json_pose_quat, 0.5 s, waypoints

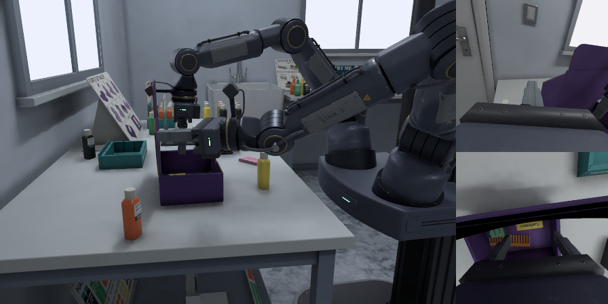R 614 -63 105, 7 -1 -100, -6 -100 0, 91. L 661 188 190, 94 -35 -6, -35 -94 3, 0. Base. Camera 663 909 353, -17 -95 -27, -98 18 0
{"right": {"position": [0.614, -0.063, 0.105], "rotation": [0.001, 0.999, -0.030, 0.035], "gripper": 0.091}, "left": {"position": [0.661, 0.188, 0.190], "rotation": [0.130, 0.719, -0.120, 0.672], "gripper": 0.000}, "base": [0.000, 0.000, 0.000]}

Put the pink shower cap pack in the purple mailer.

{"right": {"position": [0.499, -0.134, 0.105], "rotation": [0.008, 0.973, -0.229, 0.033], "gripper": 0.066}, "left": {"position": [0.662, 0.187, 0.190], "rotation": [0.132, 0.719, -0.121, 0.671]}, "base": [0.001, 0.001, 0.000]}
